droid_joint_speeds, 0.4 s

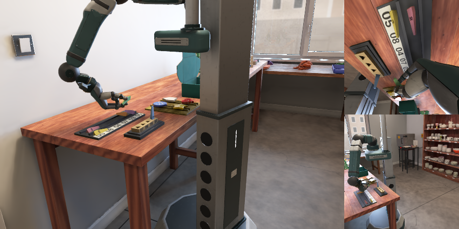R joints -69 76 73 80 27, 163 344 104, -60 -79 -11, 33 -13 -93, 3, tips 15 34 124, 16 59 125, 6 44 71. Torso joints 858. Base. Camera -701 922 384, 68 -66 -32, -71 -71 -3

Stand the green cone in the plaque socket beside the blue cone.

[-0.26, 0.15, -0.16, 0.11, -1.32, 1.00, 0.000, 0.000, 0.000, 0.000, 0.000, 0.000, 0.000, 0.000, 0.000, 0.000, 0.000, 0.000, 0.000]
